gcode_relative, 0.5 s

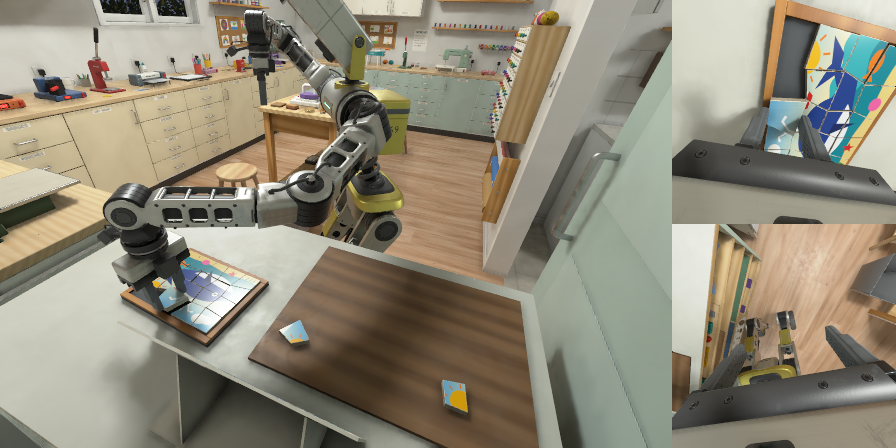R 298 -167 296, 0 0 -100, 0 -100 0, 110. L 521 449 44, -2 -2 -100, -66 -75 2, 43. Base. Camera 306 934 510, -21 -81 -55, -97 22 4

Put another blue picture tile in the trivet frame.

T2 G91 G1 X-3.9 Y0.3 Z-7.1 A-0.9 B0.9 C-0.1 S36.8
